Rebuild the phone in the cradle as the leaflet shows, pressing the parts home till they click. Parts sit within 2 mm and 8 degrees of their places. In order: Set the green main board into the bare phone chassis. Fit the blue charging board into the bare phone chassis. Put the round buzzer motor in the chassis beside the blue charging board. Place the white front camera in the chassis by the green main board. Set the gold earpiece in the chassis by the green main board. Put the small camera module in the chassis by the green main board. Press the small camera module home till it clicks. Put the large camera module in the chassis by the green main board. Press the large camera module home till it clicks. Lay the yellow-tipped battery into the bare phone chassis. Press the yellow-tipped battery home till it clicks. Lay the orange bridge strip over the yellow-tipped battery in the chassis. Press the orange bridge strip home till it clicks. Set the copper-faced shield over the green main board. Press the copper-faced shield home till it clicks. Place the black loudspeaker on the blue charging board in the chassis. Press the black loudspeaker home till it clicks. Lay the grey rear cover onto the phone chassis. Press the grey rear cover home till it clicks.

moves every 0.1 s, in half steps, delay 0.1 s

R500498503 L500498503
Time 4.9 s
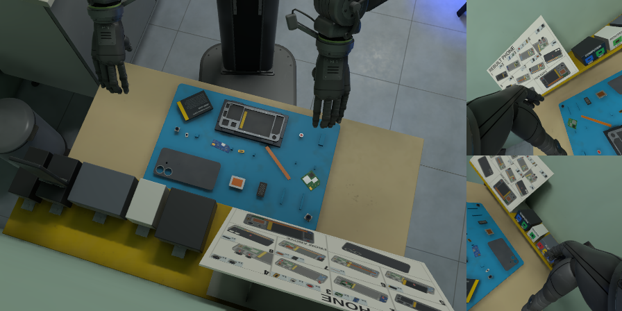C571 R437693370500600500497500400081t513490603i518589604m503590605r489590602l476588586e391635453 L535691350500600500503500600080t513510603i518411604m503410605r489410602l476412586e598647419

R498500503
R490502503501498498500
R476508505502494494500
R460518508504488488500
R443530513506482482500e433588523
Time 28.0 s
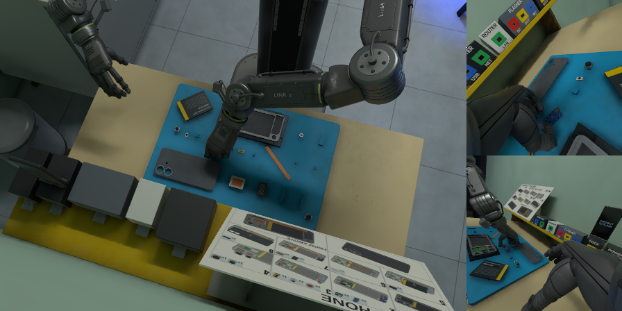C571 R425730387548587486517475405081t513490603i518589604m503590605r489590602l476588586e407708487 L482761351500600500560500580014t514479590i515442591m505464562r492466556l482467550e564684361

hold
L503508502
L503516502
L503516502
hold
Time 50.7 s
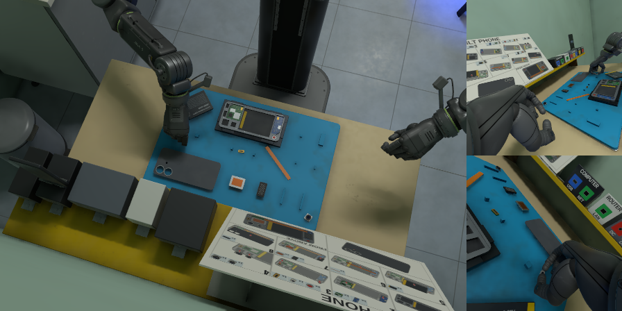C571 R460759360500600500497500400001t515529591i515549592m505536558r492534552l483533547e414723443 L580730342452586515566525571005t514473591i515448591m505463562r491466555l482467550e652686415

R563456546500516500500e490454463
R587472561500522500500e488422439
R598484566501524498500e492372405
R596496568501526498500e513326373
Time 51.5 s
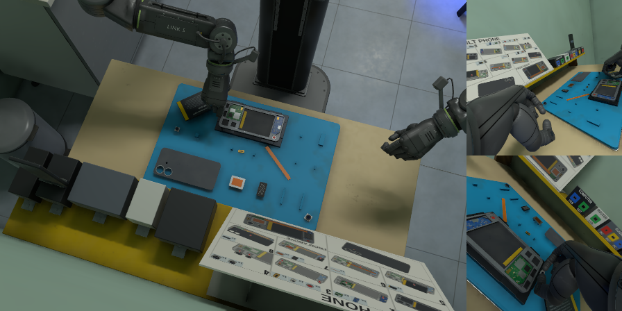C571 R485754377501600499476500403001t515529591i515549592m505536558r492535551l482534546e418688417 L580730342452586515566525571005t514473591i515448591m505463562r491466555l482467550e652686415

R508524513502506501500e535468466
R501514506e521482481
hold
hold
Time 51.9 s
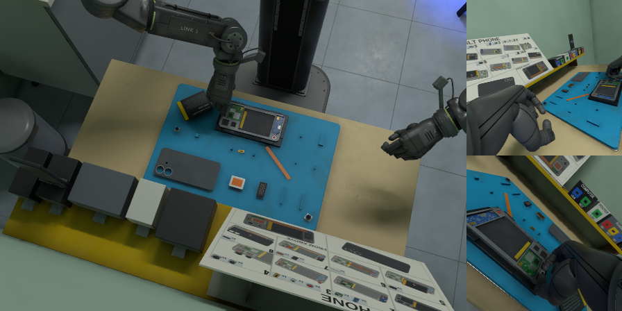C571 R487757380500600500472500404001t515529591i515549592m505536558r492535551l482534546e426679409 L580730342452586515566525571005t514473591i515448591m505463562r491466555l482467550e652686415

hold
hold
hold
R498500503500500497500e499496502
R498500503498498496500e502490501
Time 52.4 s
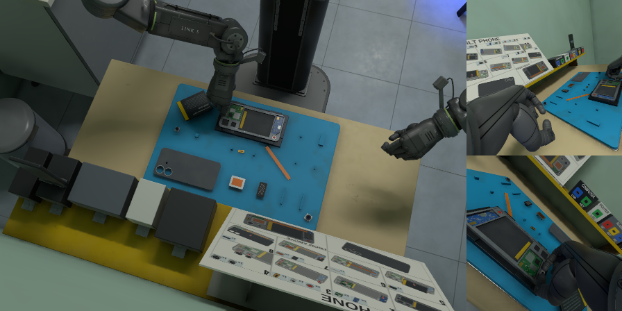C571 R487757379500600500472500404001t515529591i515549592m505536558r492535551l482534546e427678408 L580730342452586515566525571005t514473591i515448591m505463562r491466555l482467550e652686415

R499500504498498493500e498486503
R499502504498498493500e495486504
R499500504498500493500
R496500505498500493500
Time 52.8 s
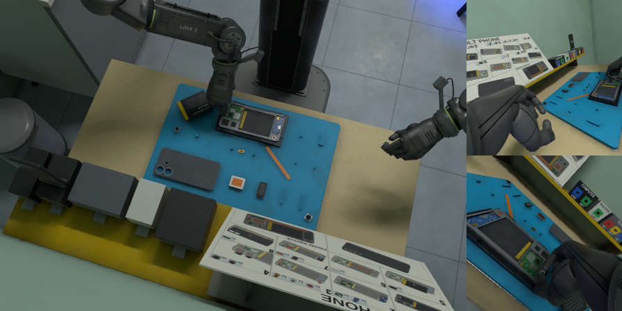C571 R487758380503600499473500404001t515529591i515549592m505536558r492535551l482534546e426676408 L580730342452586515566525571005t514473591i515448591m505463562r491466555l482467550e652686415

R496500505498500493500
R498502503498498493500
R499504504498498493500
R499506504498498493500
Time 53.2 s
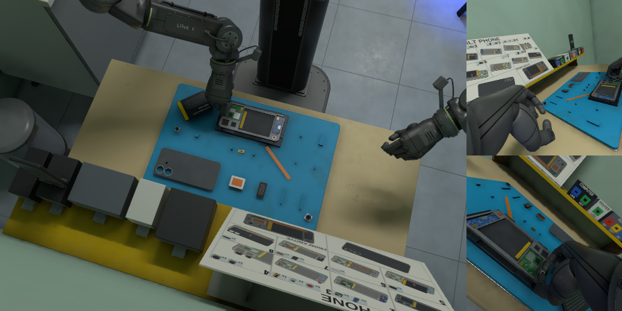C571 R487758380507600498473500404001t515529591i515549592m505536558r492535551l482534546e425676410 L580730342452586515566525571005t514473591i515448591m505463562r491466555l482467550e652686415

R499506504
R498506503
hold
hold
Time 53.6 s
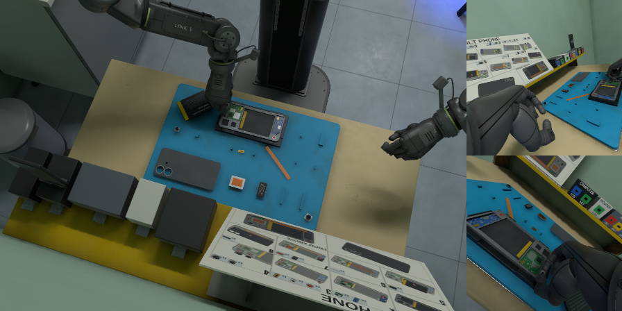C571 R487759380509600497474500404001t515529591i515549592m505536558r492535551l482534546e423678411 L580730342452586515566525571005t514473591i515448591m505463562r491466555l482467550e652686415

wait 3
Rt500502499i500499499
Rt500499500i500499500
Ri500501500
Rt500498500i500502500
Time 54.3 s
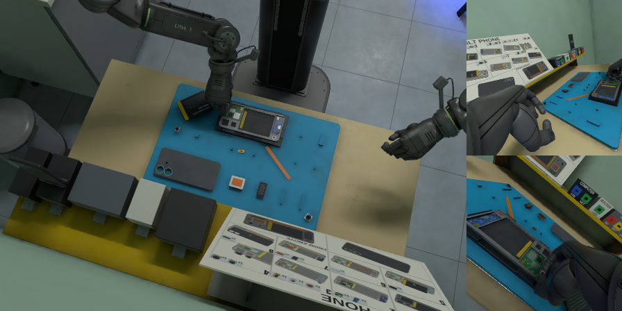C571 R487759380509600497474500404001t515529591i515549592m505536558r492535551l482534546e423678411 L580730342452586515566525571005t514473591i515448591m505463562r491466555l482467550e652686415

Rt500498500i500504500m500500501
Ri500503500m500500502r500500501l500500501
hold
Rm500500501
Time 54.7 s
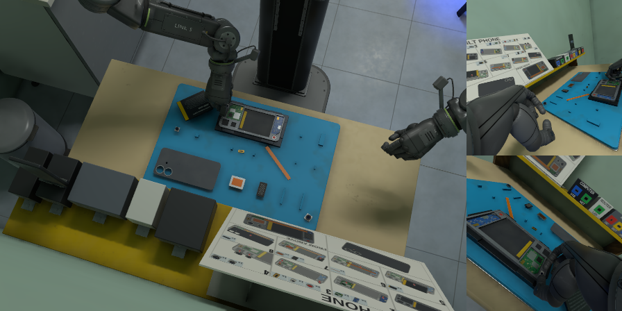C571 R487759380509600497474500404004t515527591i515552592m505536559r492535552l482534546e423678411 L580730342452586515566525571005t514473591i515448591m505463562r491466555l482467550e652686415

R499494502
R500484503e503484500
R500480503m500500501r500500501l500500501
R500484503m500500502r500500502
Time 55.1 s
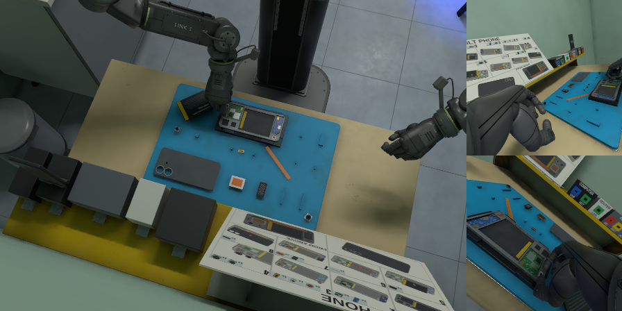C571 R487758380509600497474500404005t515527591i515553592m505536560r492535552l482534547e423677411 L580730342452586515566525571005t514473591i515448591m505463562r491466555l482467550e652686415

Rl500500501
Rm500500502l500500501
Rr500500501
hold
R499496502i500499499r500499501l501499501
R501486491500498500500i500499500
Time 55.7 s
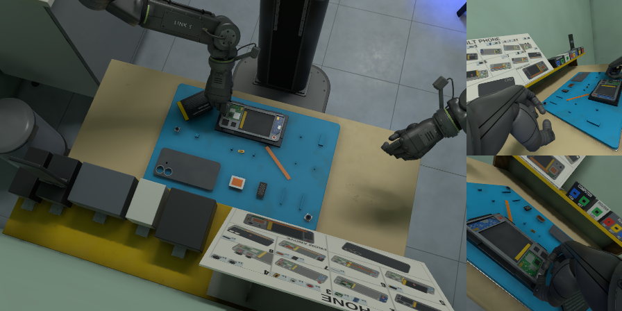C571 R487756380509600497474500404005t515527591i515553592m505536562r492534555l482534549e423676411 L580730342452586515566525571005t514473591i515448591m505463562r491466555l482467550e652686415

R506476475500496503500
R516476440501492506500
R526482410501486508500e545472466
R532490385502484511500e557476455
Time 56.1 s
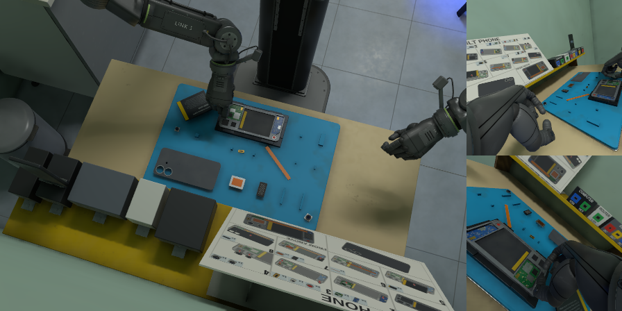C571 R489753374507600498476500403005t515527591i515552592m505536562r492534555l482533550e425673410 L580730342452586515566525571005t514473591i515448591m505463562r491466555l482467550e652686415

R535496374502482511500e564482453
R532510385501482508500e566498454
R528526404500484507500
R518536439499490504500
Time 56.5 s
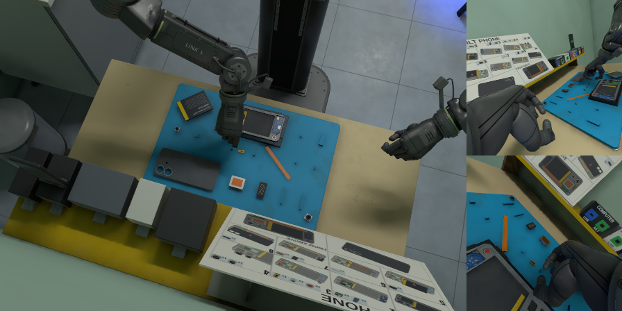C571 R494754355501600500486501401005t515527591i515552592m505536562r492534555l482533550e435670403 L580730342452586515566525571005t514473591i515448591m505463562r491466555l482467550e652686415

R508536469
R503528490 L498498503
R498518499
hold
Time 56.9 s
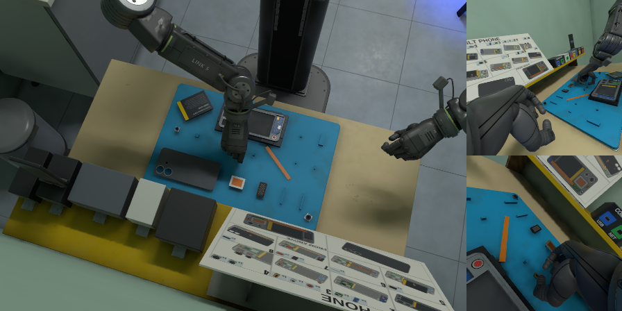C571 R496759348500600500489500401005t515527591i515552592m505536562r492534555l482533550e440674399 L580730342452586515566525571005t514473591i515448591m505463562r491466555l482467550e652686415

hold
hold
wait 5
R499508502
R498516503
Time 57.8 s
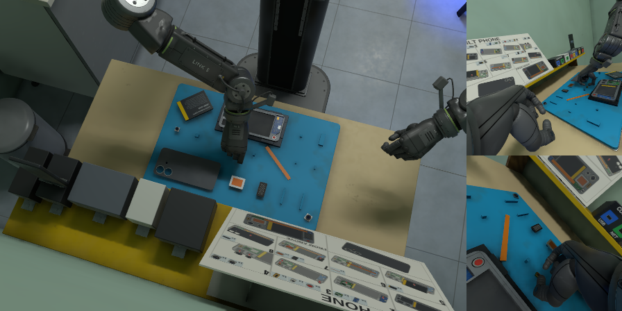C571 R496760348500600500489500401005t515527591i515552592m505536562r492534555l482533550e440675399 L580730342452586515566525571005t514473591i515448591m505463562r491466555l482467550e652686415

R498516503
hold
hold
hold
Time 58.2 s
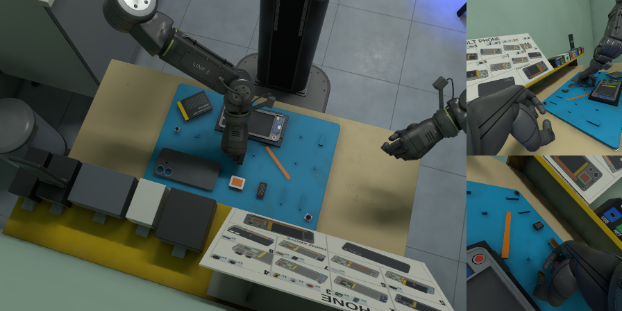C571 R496763348500600500489500401005t515527591i515552592m505536562r492534555l482533550e441677399 L580730342452586515566525571005t514473591i515448591m505463562r491466555l482467550e652686415

hold
Rt500505500i500495500
hold
Ri501495500
Rt500503500i501494500
Rt500503499i501495499
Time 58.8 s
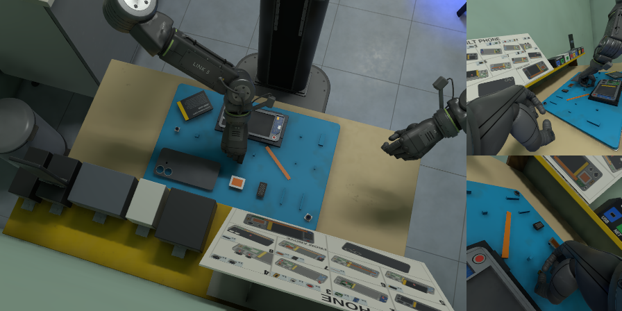C571 R496763348500600500489500401000t515531591i515548592m505536562r492534555l482533550e441677398 L580730342452586515566525571005t514473591i515448591m505463562r491466555l482467550e652686415

Rt500499499i500499499
Rt500502498i500497498m500500499r500500499l500500499
Rm500500498r500500498l500500498
R499496502m500500497r500500497
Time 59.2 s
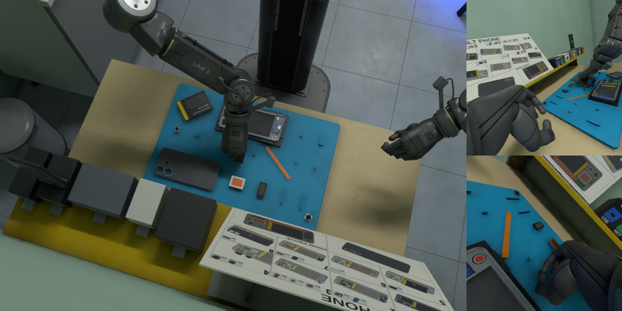C571 R496763348500600500489500401000t515530591i516546592m505536562r492534555l482533550e441677398 L580730342452586515566525571005t514473591i515448591m505463562r491466555l482467550e652686415

R499488502t501503498l500500498
R499476502m500500498
R499464502m500500498r500501498l500501499
R496454512500486500500e488462513
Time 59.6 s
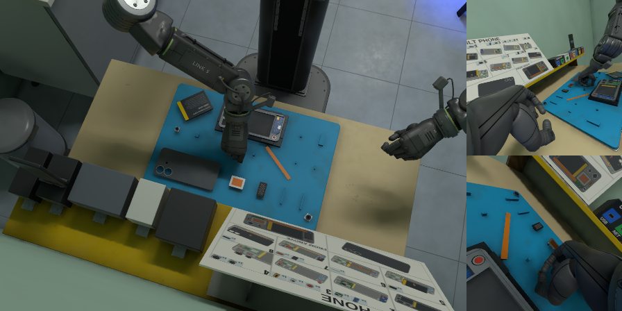C571 R496761348500600500489500401000t515530590i516546592m505536559r492533552l482533547e440676399 L580730342452586515566525571005t514473591i515448591m505463562r491466555l482467550e652686415

R490450527500462500500e466452530
R483458544500436500500e444458546
R476474560500414500500e424480561
R472490569502400501500e415502569
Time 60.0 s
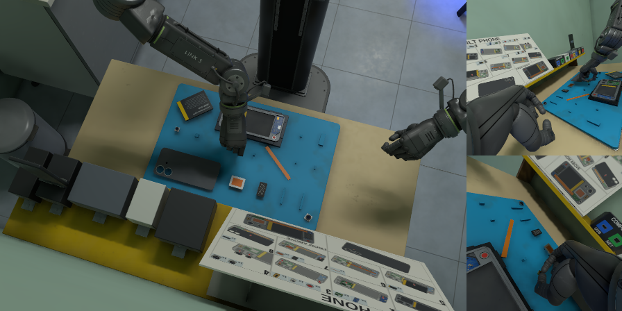C571 R495754351500600500506500400000t515530590i516546592m505536558r492534551l482534547e435669403 L580730342452586515566525571005t514473591i515448591m505463562r491466555l482467550e652686415

R471496573503392500500e422508569
R474500570501398498500e442494559
R479498559500410497500e476468537
R482498549500424497500e500452517
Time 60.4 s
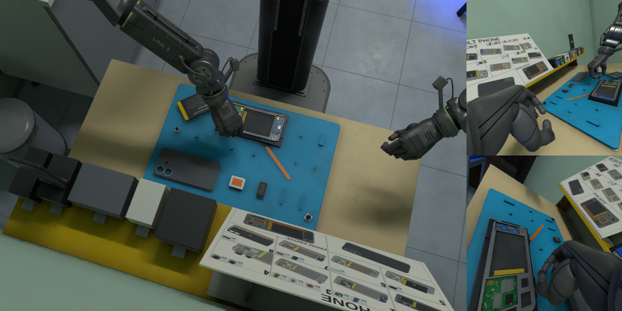C571 R490753363499600501560502420000t515530590i516546592m505536558r492534551l482534547e422669414 L580730342452586515566525571005t514473591i515448591m505463562r491466555l482467550e652686415

R482500541498432499500e490488517
R482506541498434499500e467538528
R484514543500436500500
R487522535501450498500
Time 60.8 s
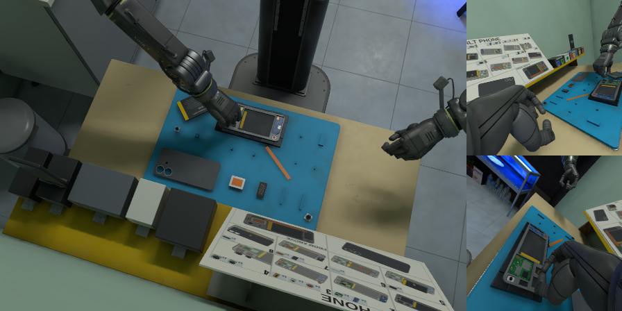C571 R488753370499600500587501451000t515530590i516546592m505536558r492534551l482534547e419666418 L580730342452586515566525571005t514473591i515448591m505463562r491466555l482467550e652686415

R491524523501470498500
R497520510t500503499i501497498l500500499
R499512504
hold
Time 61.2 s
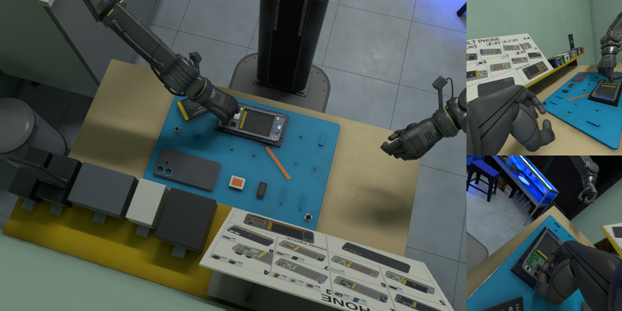C571 R486757374500600500596500471000t515530590i516546592m505536558r492534551l482534546e415676421 L580730342452586515566525571005t514473591i515448591m505463562r491466555l482467550e652686415

hold
hold
hold
R500500503
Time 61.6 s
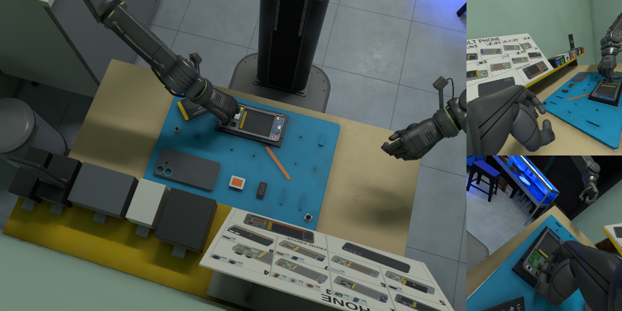C571 R486757374500600500596500471000t515530591i516545592m505536558r492534551l482534546e415676421 L580730342452586515566525571005t514473591i515448591m505463562r491466555l482467550e652686415

R500500503
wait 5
R499500502501504498500
R499500502502508497500
R499502502502512497500e491512509
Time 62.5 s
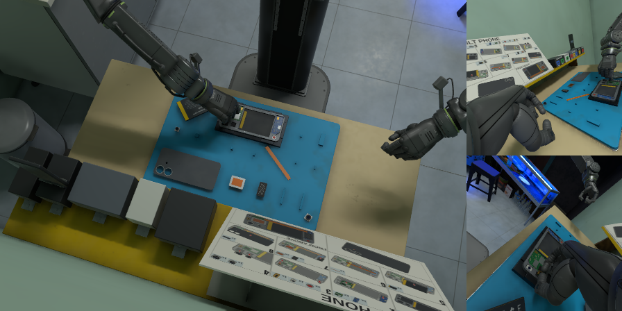C571 R486757374500600501596500470000t515530591i516545592m505536558r492534551l482534546e415676421 L580730342452586515566525571005t514473591i515448591m505463562r491466555l482467550e652686415

R498502503502512497500 Le498502499
R498504503502512497500
R496506502502510497500
R499506502
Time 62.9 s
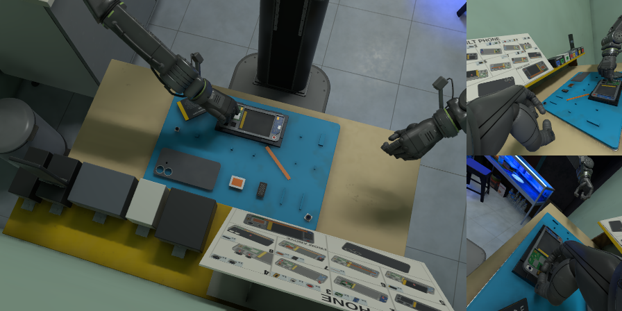C571 R486758374502600502593499464000t515530591i516545592m505536558r492534551l482534546e414678422 L580730342452586515566525571005t514473591i515448591m505463562r491466555l482467550e652686415

R499506502
hold
hold
hold
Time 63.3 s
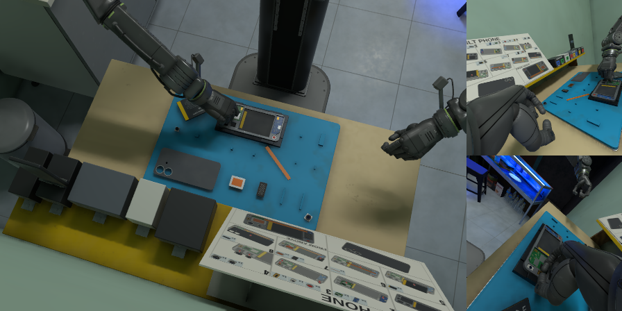C571 R486759374503600503593499462000t515530591i516545592m505536558r492534551l482534546e414679422 L580730342452586515566525571005t514473591i515448591m505463562r491466555l482467550e652687415

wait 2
Rt500501499i500498499
Rt500501500i500499500
Rt500499500i500501500
Rt500498500i500502500
Rt500497500i500503500
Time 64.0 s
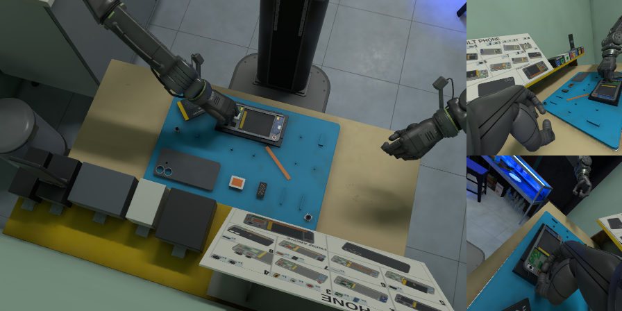C571 R486759374503600503593499462000t515530591i516546592m505536558r492534551l482534546e414679422 L580730342452586515566525571005t514473591i515448591m505463562r491466555l482467550e652687415

Rt500496500i499506500m500500502r500500502l500500501
Rt500498500m500500503
Rm500500503l500500502
Rm500500503r500500502
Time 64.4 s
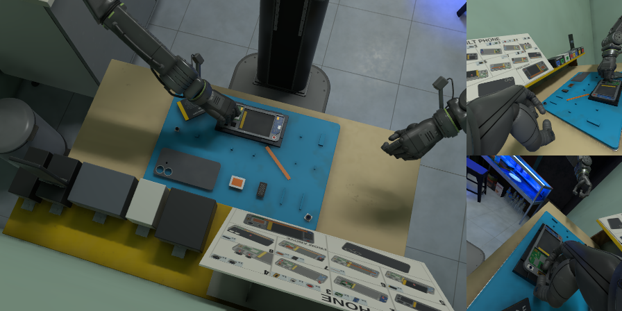C571 R486759374503600503593499462004t515527591i515551592m505536560r492534552l482534547e414679422 L580730342452586515566525571005t514473591i515448591m505463562r491466555l482467550e652687415

hold
R499494502l500500501
R500484503r500500501l500500501
R500478503r500500501l500500501
Rr500499501l501499502
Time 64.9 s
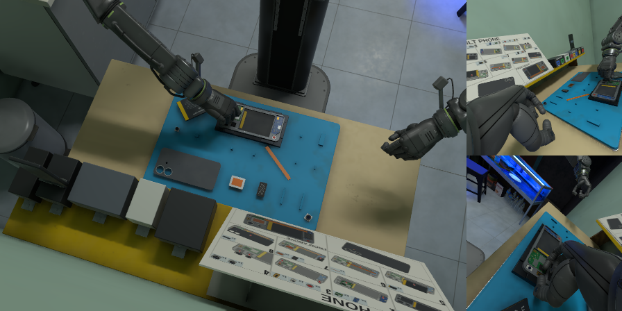C571 R486758374503600503593498462005t514527591i515552592m505536562r492534554l482534548e414679422 L580730342452586515566525571005t514473591i515448591m505463562r491466555l482467550e652687415

hold
hold
hold
R492486501500510500500t500499500i500501500
R481476499500522500500e486492522
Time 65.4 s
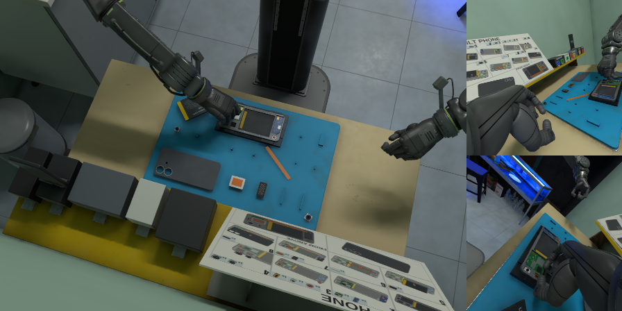C571 R486756374503600503593498462005t514527591i515552592m505536562r492533555l483533550e413678423 L580730342452586515566525571005t514473591i515448591m505463562r491466555l482467550e652687415

R463474493502546501500e477498538
R448482487500568503500e471518550
R431492482499588504500e470528555
R424496479499598504500
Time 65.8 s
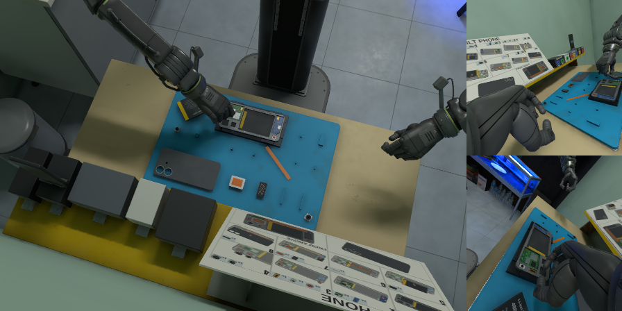C571 R481753373502600503583500444006t514526591i515553592m505536562r492533555l483533550e410677428 L580730342452586515566525571005t514473591i515448591m505463562r491466555l482467550e652686415

R418498477499604504500
R416498476498608503500
R419498475498608503500
R420500477498606503500e498520503
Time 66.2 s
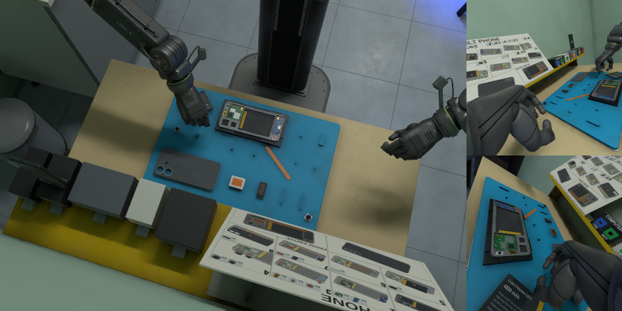C571 R468753369501600502539502408006t514526591i515553592m505536562r492533555l483533550e406683437 L580730342452586515566525571005t514473591i515448591m505463562r491466555l482467550e652687415

R428506480498594503500
R440514484498578503500
R460520491498554503500
R478526496
